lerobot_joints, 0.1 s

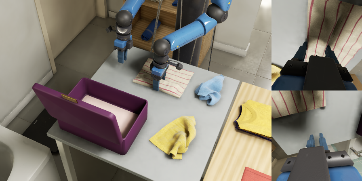R joints -13 -12 108 -1 -88 -80, 387 -148 73, 14 1 -99, 99 6 14, 20. L joints -26 0 87 0 -87 -61, 395 63 18, 0 0 -100, -100 -5 0, 64. Torso joints 774. Base. Camera 1448 541 1225, -58 -34 -74, -50 87 0
{"right_j1.pos": -13.5, "right_j2.pos": -11.6, "right_j3.pos": 108.0, "right_j4.pos": -1.4, "right_j5.pos": -88.3, "right_j6.pos": -79.8, "right_grip.pos": 21, "left_j1.pos": -25.9, "left_j2.pos": -0.4, "left_j3.pos": 87.4, "left_j4.pos": -0.1, "left_j5.pos": -86.9, "left_j6.pos": -61.0, "left_grip.pos": 68, "t1.pos": 774.4, "forward.pos": 0.0, "left.pos": 0.0, "turn_left.pos": 0.0}

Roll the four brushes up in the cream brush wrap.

{"right_j1.pos": -13.5, "right_j2.pos": -11.6, "right_j3.pos": 108.0, "right_j4.pos": -1.4, "right_j5.pos": -88.3, "right_j6.pos": -79.8, "right_grip.pos": 21, "left_j1.pos": -25.9, "left_j2.pos": -0.5, "left_j3.pos": 87.9, "left_j4.pos": -0.1, "left_j5.pos": -87.4, "left_j6.pos": -61.0, "left_grip.pos": 66, "t1.pos": 774.4, "forward.pos": 0.1, "left.pos": 0.1, "turn_left.pos": 0.0}
